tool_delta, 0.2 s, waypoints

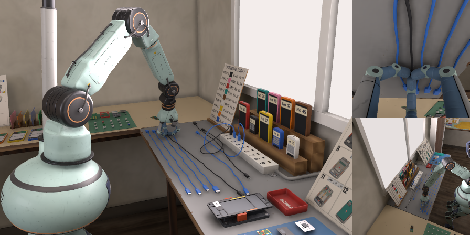R -66 511 1436, -9 96 26, -97 -14 18, 3, tips 0 -11 133, 7 5 129, -8 5 130. Base. Camera 515, -1 29 96, 100 4 0

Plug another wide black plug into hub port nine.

R502499507500501500497t500506496i496497499m504497497 B500500500
